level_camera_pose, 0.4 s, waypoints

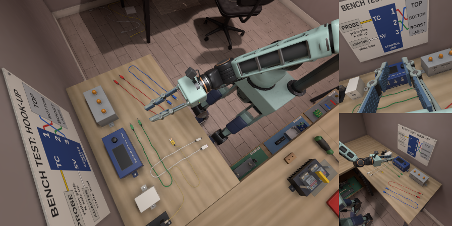R -20 490 200, -85 33 -40, -44 -3 90, 34. Camera 744, 7 93 37, 100 -7 0
R495622300415533460456497590034

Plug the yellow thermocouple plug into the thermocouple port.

R495633283409542500500499600034
